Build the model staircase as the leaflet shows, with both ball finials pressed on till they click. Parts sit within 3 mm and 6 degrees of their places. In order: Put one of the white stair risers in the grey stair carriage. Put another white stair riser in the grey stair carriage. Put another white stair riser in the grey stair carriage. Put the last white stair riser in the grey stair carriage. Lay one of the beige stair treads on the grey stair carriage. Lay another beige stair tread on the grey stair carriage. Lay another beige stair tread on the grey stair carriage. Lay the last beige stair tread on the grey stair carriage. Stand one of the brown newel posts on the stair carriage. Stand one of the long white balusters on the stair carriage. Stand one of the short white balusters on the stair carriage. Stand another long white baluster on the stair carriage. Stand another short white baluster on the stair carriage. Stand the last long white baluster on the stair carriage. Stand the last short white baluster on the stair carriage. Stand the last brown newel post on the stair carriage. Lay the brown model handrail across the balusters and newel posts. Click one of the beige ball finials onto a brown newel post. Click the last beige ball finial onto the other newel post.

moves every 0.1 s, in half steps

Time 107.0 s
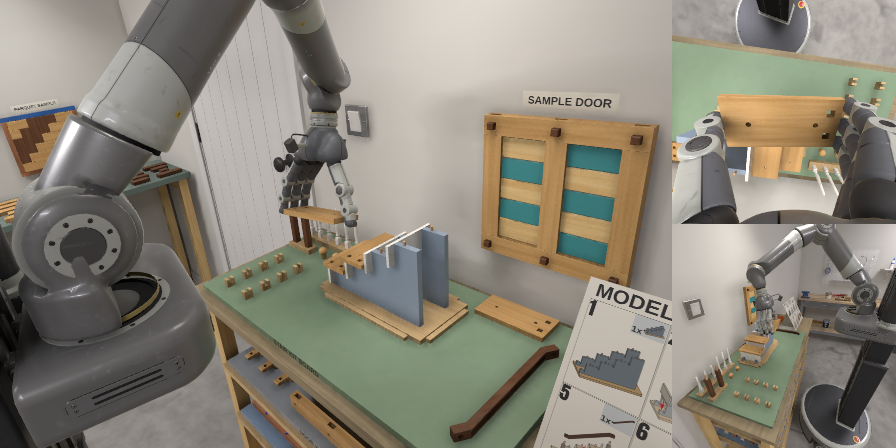C524 R482589479484597480424501565153t500408676i530584679m500584678r470584678e476474409

R559464518512444507500e525514489
R557466517514444505500t500515505i500493502
R555468516514444505500
R558472515512444504500
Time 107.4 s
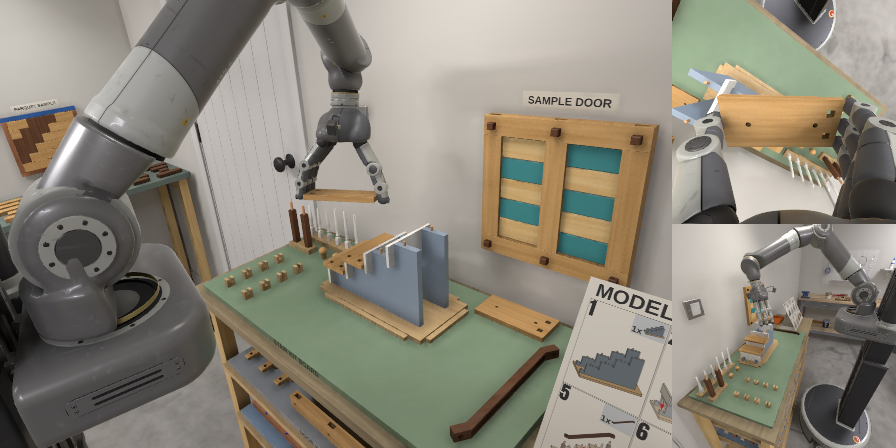C524 R496581483487598484404492526153t500408676i530584679m500584678r470584678e481476406

R559480514513444502500
R562494511513444502500
R561506505513444499500
R550526500513444499500
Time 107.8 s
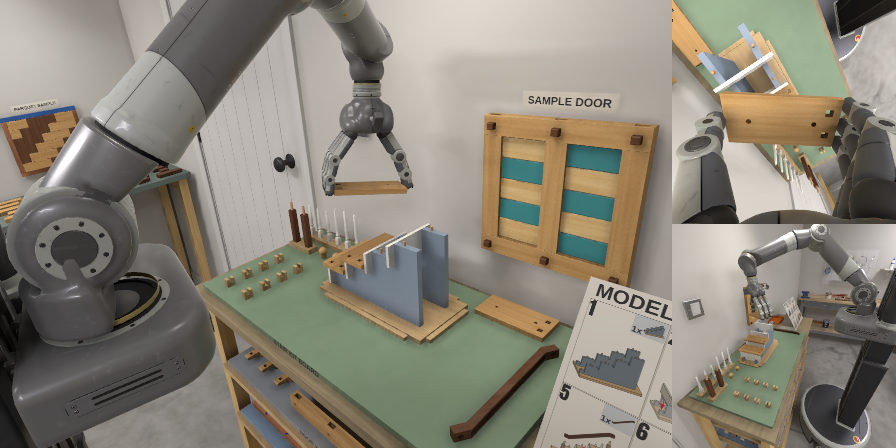C524 R509579486491599488402489482151t500408676i530583679m500583678r470583678e486480405

R538544493513444499500
R527558487512446497500
R522568484512448497500
R517576483510462497500
